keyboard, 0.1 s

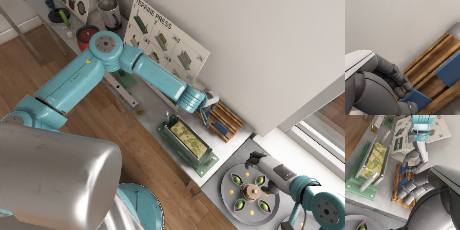R 255 585 92, 0 100 0, -39 0 92, 55, tips 15 12 124, 24 81 125, 6 82 125. L 149 712 368, 0 100 -1, -73 0 -68, 16, tips 15 -31 124, 24 -62 125, 6 -62 125. Base. Camera 788, 2 90 44, 100 -2 0

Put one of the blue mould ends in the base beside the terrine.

L> x3 thumb 0 -3 0 index 1 2 0 middle 0 3 0
